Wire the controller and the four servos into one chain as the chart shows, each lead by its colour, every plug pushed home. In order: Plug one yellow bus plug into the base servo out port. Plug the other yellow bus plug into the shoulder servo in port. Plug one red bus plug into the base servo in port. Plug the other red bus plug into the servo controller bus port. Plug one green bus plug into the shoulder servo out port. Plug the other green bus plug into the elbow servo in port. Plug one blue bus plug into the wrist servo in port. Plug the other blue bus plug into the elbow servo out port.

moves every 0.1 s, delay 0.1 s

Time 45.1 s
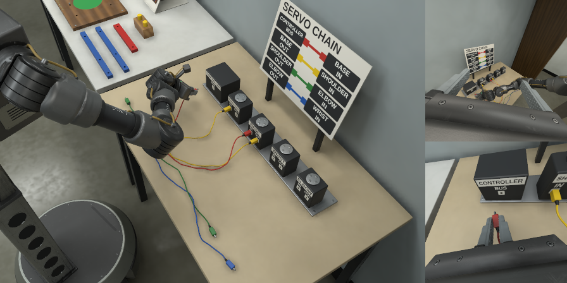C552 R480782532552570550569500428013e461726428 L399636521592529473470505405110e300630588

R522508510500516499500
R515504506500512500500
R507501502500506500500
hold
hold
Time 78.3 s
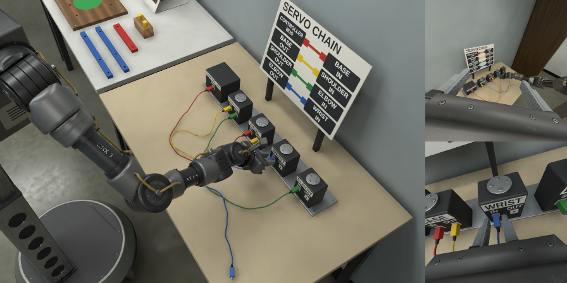C552 R547785452566564540552500415026e457725381 L399636521592529473470505405110e299630588

R491486492500506500500
R487482487500511500500
R485482481500516500500e486504484
R485484476500519500500e484506486
R485488472500520500500e484506488
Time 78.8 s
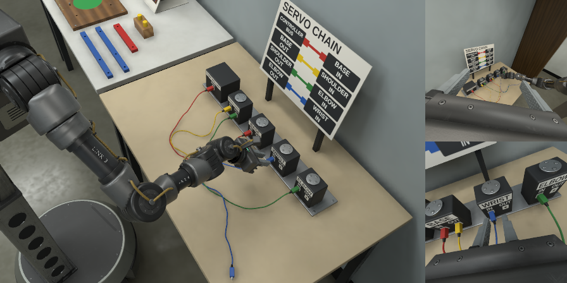C552 R542778447571564531540500408026e453725374 L399636521592529472470505405110e300630588

R486492469500520500500
R486496467500521500500
R488497466499521500500
R488499465499521500500
R489500465500520500500
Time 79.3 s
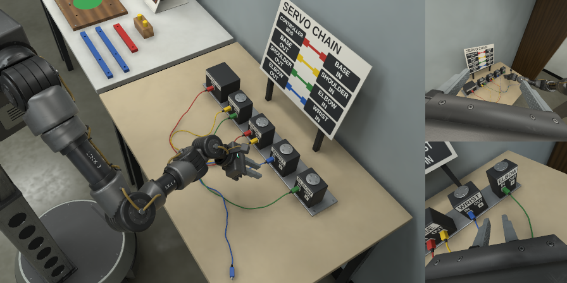C552 R535774430577564502503500400026e447727368 L399636521592529472470505405110e300630588

R489501464500521500500
R489501464500521500500
R490501464499521500500
R489502465499521500500
R490502464499521500500
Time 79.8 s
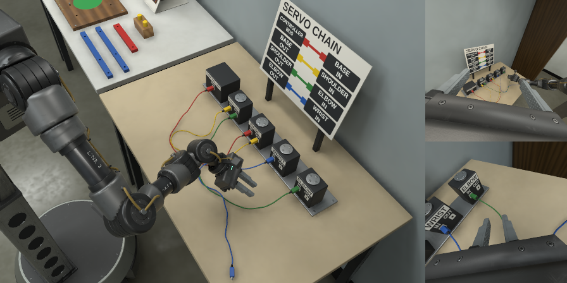C552 R529775412573564476468500405026e448723364 L399636521592529473470505405110e300630588

R490503464500521500500
R490503464500520500500
R489504465500520500500
R489504465499521500500
R489505466499521500500
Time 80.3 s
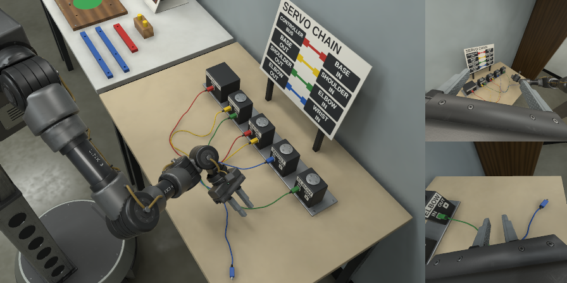C552 R525776396562564455441501420026e450720362 L399636521592529473470505405110e300630588

R490505466499521500500
R489506465500521500500
R489506466500520501500
R489506467500520501500
R489507467500520500500
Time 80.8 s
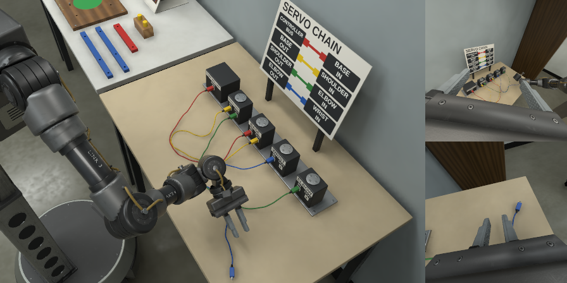C552 R519779377539565435414500448026e449721362 L399636521592529473470505405110e300630588

R490509468500520500500
R489511469499520500500
R490512473499521500500
R491512477500520500500
R494512484500518500500
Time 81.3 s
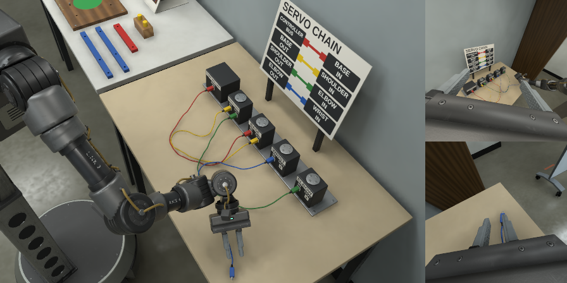C552 R515784363517564425402500478026e447725365 L399636521592529473470505405110e300630588

R496509491500514500500
R498506497500509500500e508504516
R499502500500504500500
hold
hold
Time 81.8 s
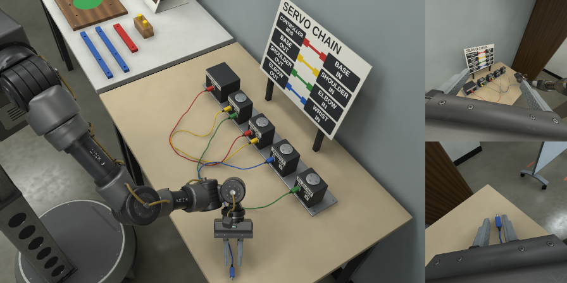C552 R513788359500564424400500499026e449728373 L399636521592529473470505405110e299630588

hold
R499508495
R499516491
R498520492
R500516497
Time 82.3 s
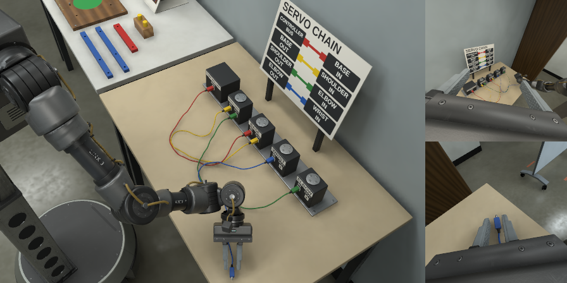C552 R513792356500564423400500499026e448730375 L399636521592529473470505405110e300630588

R500512500
R500507501
hold
R500501500
hold
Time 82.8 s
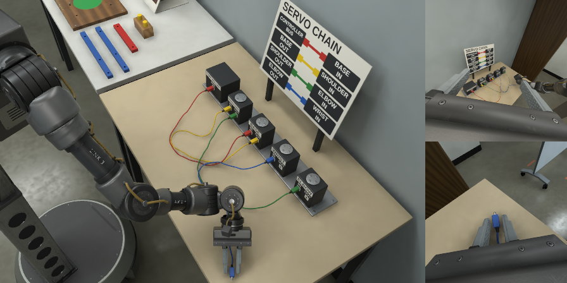C552 R513796356501564423400500499026e447732379 L399636521592529473470505405110e299630588

hold
hold
R500500500500500500474
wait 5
R500498500
R500496500
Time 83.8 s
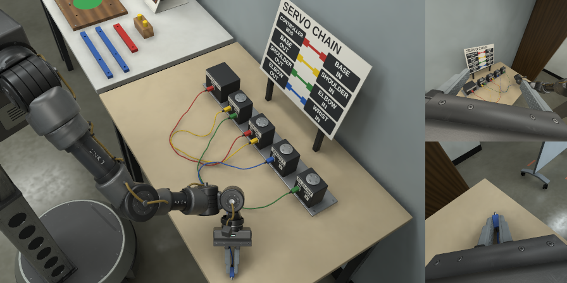C552 R513796356501564423400500499013e447732379 L399636521592529473470505405110e300630588

R502491501500497500500
R504487503500494500500
R507483506500489500500
R511482509500484500500
R514483512500481500500
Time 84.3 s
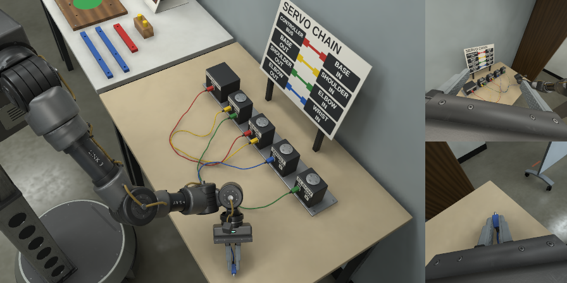C552 R514792357505564424400500493013e447730373 L399636521592529472470505405110e300630588

R517484514500480500500
R518486516500480500500
R520488517500480500500
R519490518500480500500
R519491518500479500500
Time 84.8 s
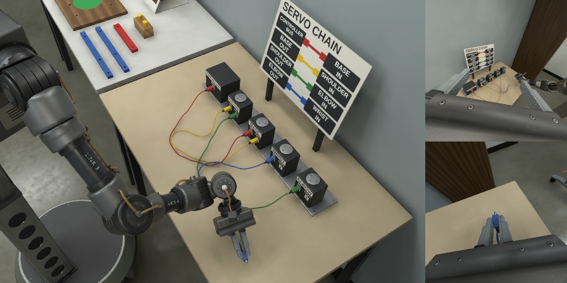C552 R522784364529564429408500462013e445726365 L399636521592529472470505405110e300630588

R519492519500479499500
R520494519500480499500
R520495520500480500500
R520495521500480500500e489508503
R520496521501479500500e489509503
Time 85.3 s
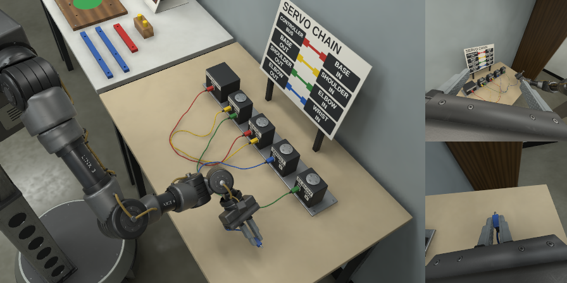C552 R532780374554564445429500430013e442727363 L399636521592529473470505405110e299630588

R520497521501479500500e489508503
R520498520500480499500e492506502
R519499521500480499500
R519500521500479500500
R519501521500479500500
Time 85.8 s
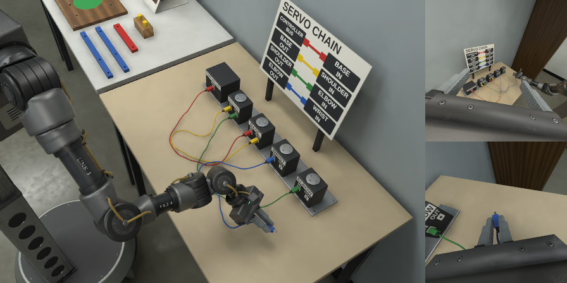C552 R542779385569564467457500410013e439730365 L399636521592529472470505405110e300630588

R519502520501480500500
R519503520501480500500
R519503520501479500500
R519505520500479500500
R518506519500480501500e517492504
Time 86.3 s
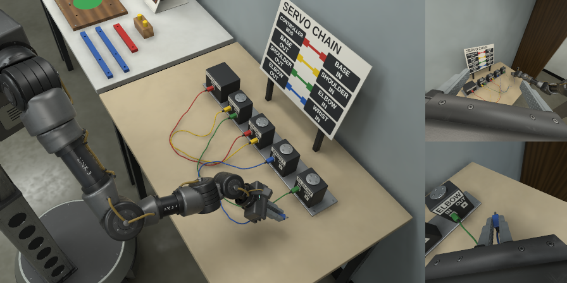C552 R552780396577564493491500400013e441729365 L399636521592529473470505405110e300630588

R518507519500480501500e519491507
R518507518500480500500
R519507518500479500500
R517507516500479500500
R515506514500480501500
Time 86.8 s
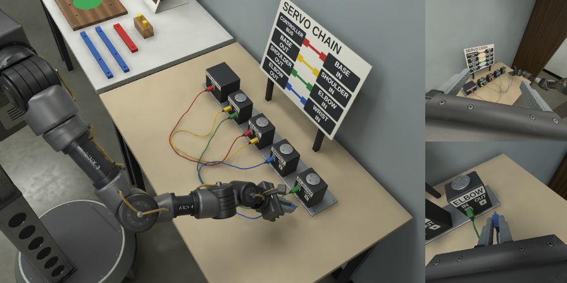C552 R560783404575564517523499403013e451724369 L399636521592529473470505405110e300630588

R511504510500482500500
R507501507500486500500
R503500504500491500500
hold
hold
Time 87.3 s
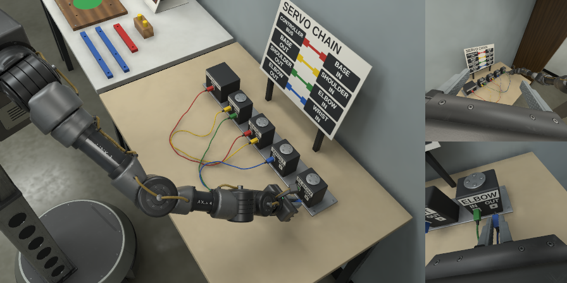C552 R566785410566564539551499414013e462717375 L399636521592529473470505405110e300630588

hold
hold
R503501502501499501500
R507501505
R509500506500500500500
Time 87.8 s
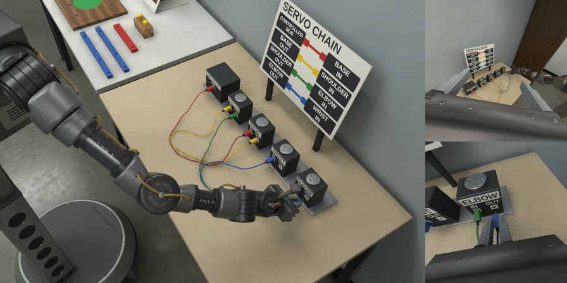C552 R567785411565564541553501415013e464716376 L399636520592529473470505405110e300630588

R508500505
R508500505
R509499505
R510500506
R512500507
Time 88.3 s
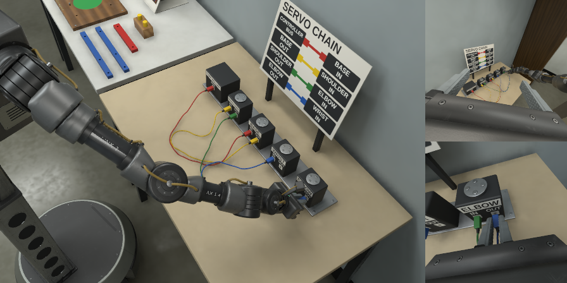C552 R570786413565565540553500415013e468714382 L398636520592529472470506405110e300630588

R512500508
R509500506
R503500503
R499500500
R498499500
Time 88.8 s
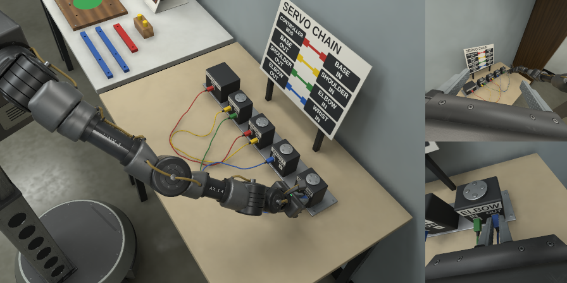C552 R571786414565565540552500415013e471712386 L398636520592529472470506405110e300630588

R498499500
R498499500
hold
hold
R498499501501499500513
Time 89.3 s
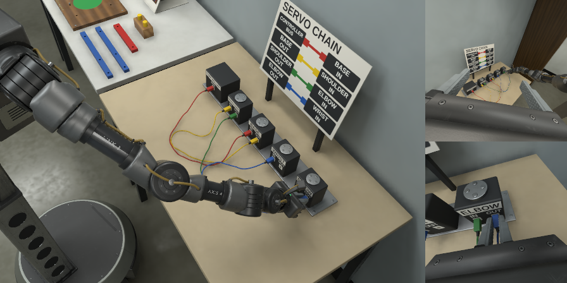C552 R571786414565564540552500415013e469713383 L399636521592529473470505405110e299630588

hold
hold
R498499500500500500500
hold
hold
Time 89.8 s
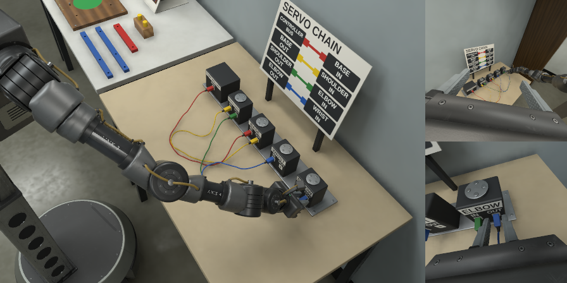C552 R570785414565564541553500415026e469713383 L399636521592529473470505405110e299630588

R499499499
R497495498
R490488496e485506478
R482480494e476508465
R473475492
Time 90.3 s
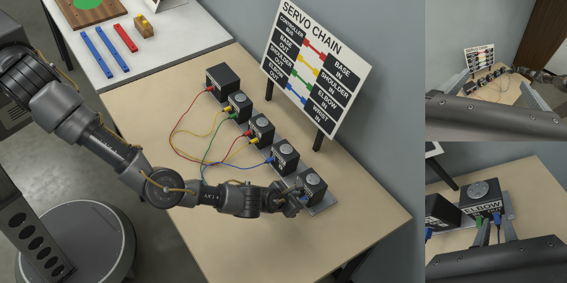C552 R568783413565564540552500415026e466714379 L399636521592529472470505405110e300630588

R466471493
R461471495
R459473497501500499500
R460476499e467498467
R464480499e471499475
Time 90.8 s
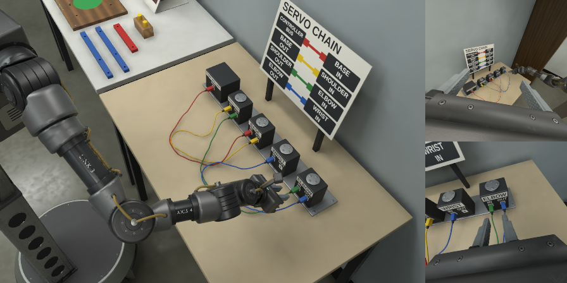C552 R552770409566564540552500415026e450715356 L399636520592529472470505405110e300630588

R473486500
R483492500
R491496500
R496498500
hold
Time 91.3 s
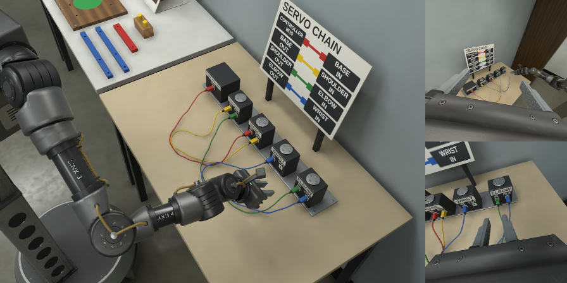C552 R540763409566563541552500415026e441714347 L399636521592529472470505405110e300630588

R500500501500500499500
hold
hold
hold
hold
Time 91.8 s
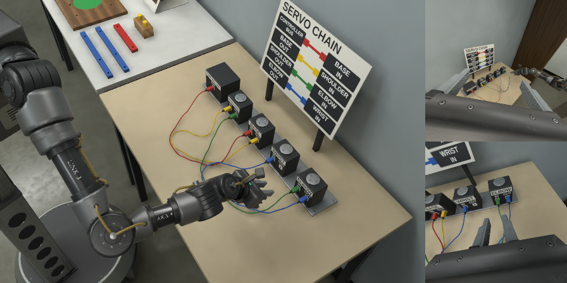C552 R540763409566563540552500415026e440714347 L399636521592529473470505405110e300630588

hold
hold
hold
hold
hold
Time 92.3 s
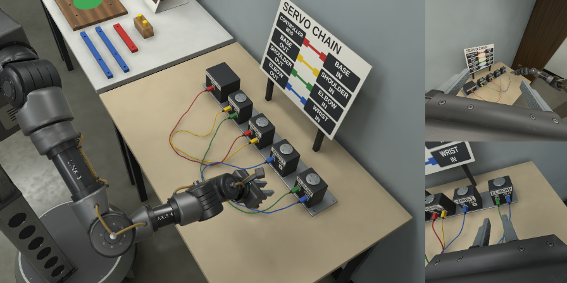C552 R540763409566563541552500415026e440714347 L399636521592529473470505405110e300630588

done
